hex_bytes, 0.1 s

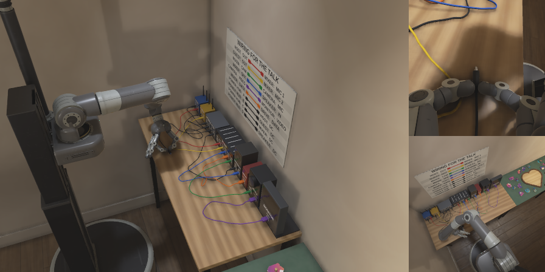R -211 1374 1527, 30 72 -63, -86 -7 -50, 4, tips 0 -16 158, 30 117 164, 0 12 160, -30 116 164. Base. Camera 1382, -1 64 77, 100 1 0

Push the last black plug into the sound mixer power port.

84E7E27BE7D97FC7D9FFF80080D7FA8008008008007F37FA800800800800800800
